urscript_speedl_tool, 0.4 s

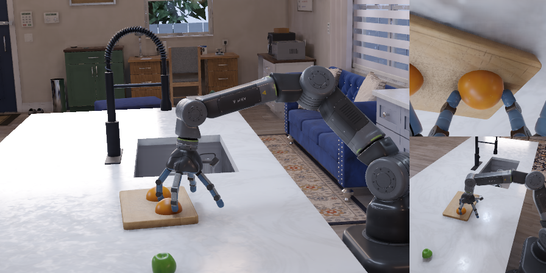R -87 537 1686, -16 98 -8, -27 -12 -95, 150, tips 0 -116 126, 115 0 128, 5 55 148, -50 4 147. Camera 576, -1 21 98, 100 4 0

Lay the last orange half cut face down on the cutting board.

speedl(in_tool([0.000, -0.002, 0.002, 0.00, 0.00, 0.00]), a=5)
rq_move(0)
set_thumb([0.000, 0.000, 0.000])
set_index([0.000, 0.000, 0.000])
set_middle([0.001, 0.040, -0.004])
set_ring([-0.050, -0.009, -0.001])
